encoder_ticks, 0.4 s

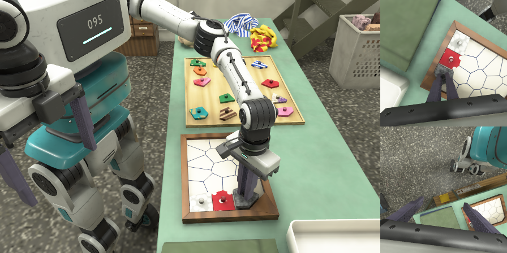R joints 114 75 -84 130 -65 108 -120, 300 -300 310, 0 0 -100, 0 100 0, 128. L joints 77 -2 -89 48 79 -82 117, 556 -6 52, 0 0 -100, -92 40 0, 13. Torso joints 401. Base. Camera 662 -503 687, -36 68 -64, 89 46 -2
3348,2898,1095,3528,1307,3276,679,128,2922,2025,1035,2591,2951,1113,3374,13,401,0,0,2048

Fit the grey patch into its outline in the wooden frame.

3348,2898,1095,3528,1307,3276,679,128,2910,2014,1033,2567,2944,1124,3363,0,401,0,0,2048
